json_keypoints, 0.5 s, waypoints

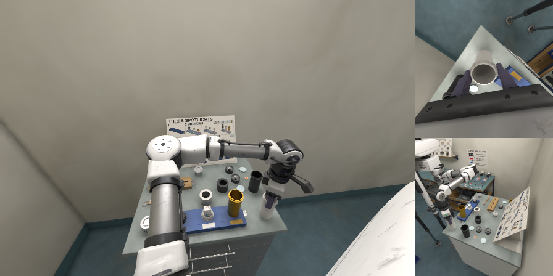R 427 -424 1007, 1 -1 -100, -51 86 -1, 56. Base. Camera 249 -44 1486, 75 -42 -51, -49 -87 0
{"arm": {"points": [425.9, -422.9, 1126.9, 445.8, -456.1, 1007.2, 407.4, -390.9, 1006.6]}, "base": [0.0, 0.0, 0.000]}

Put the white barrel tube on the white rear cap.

{"arm": {"points": [432.4, -406.9, 1234.4, 452.2, -433.6, 1114.5, 412.7, -381.0, 1114.3]}}
